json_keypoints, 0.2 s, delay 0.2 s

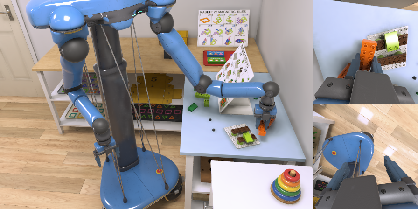R 180 -212 734, 0 0 -100, 0 -100 0, 94. L 542 487 841, 0 1 -100, -71 -70 0, 30. Base. Camera 1100 -466 1756, -68 42 -60, 55 83 -5
{"right": {"points": [180.3, -212.1, 854.2, 180.2, -155.1, 734.2, 180.2, -269.1, 734.2]}, "left": {"points": [542.1, 486.3, 961.1, 524.1, 469.3, 841.0, 559.9, 504.7, 841.2]}, "base": [0.0, 0.0, 0.000]}

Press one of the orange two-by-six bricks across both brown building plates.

{"right": {"points": [180.2, -212.0, 854.3, 180.2, -155.0, 734.3, 180.2, -269.0, 734.4]}, "left": {"points": [516.3, 461.3, 971.6, 511.2, 452.3, 851.7, 520.5, 470.1, 851.6]}, "base": [-0.1, -0.1, 0.000]}
